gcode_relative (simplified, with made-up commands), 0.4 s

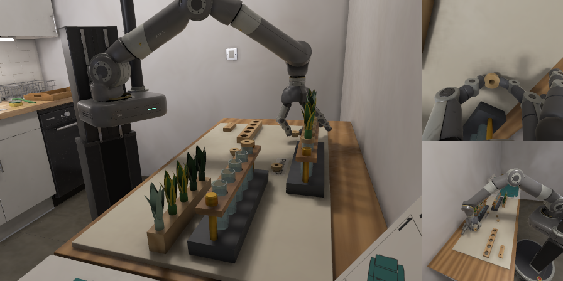R 498 519 53, 0 0 -100, 53 85 0, 25, tips 0 -27 175, 30 117 163, 0 21 177, -30 117 163. Camera 1143 -422 380, -74 60 -30, 64 77 -5

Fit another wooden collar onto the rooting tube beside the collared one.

G91 G1 X2.0 Y-5.9 Z76.6 A-0.5 B-1.3 C0.0 S10.7
M100 (thumb) 0.0 1.5 0.5
M100 (index) 0.0 -9.2 6.3
M100 (ring) 0.0 -9.2 6.3
